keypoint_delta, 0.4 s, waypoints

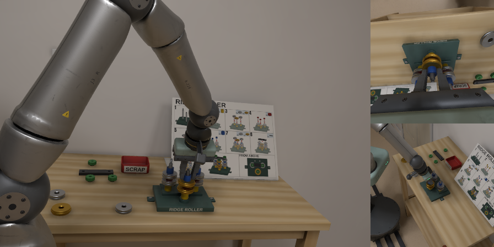R 51 376 871, -7 93 37, -98 0 -20, 23. Base. Camera 1319, 3 25 97, 99 -12 0

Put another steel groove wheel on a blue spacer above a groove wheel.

R499487500510501501492501498 B500500500
